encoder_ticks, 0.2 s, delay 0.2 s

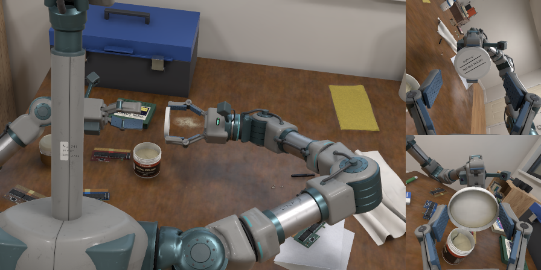R joints -43 116 51 106 20 55 -139, 516 -150 928, 0 100 0, 87 0 50, 73. L joints 71 23 -41 108 104 -46 24, 523 -81 934, 2 -100 0, -51 -1 86, 88. Torso joints 123. Camera -733 -198 1878, 79 -2 -62, 3 -100 7
1563,3373,2631,3253,2275,2669,465,73,2850,2311,1585,3273,3236,1529,2323,88,123

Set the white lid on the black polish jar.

1566,3372,2631,3255,2274,2667,467,64,2921,2373,1479,3275,3334,1622,2279,88,123
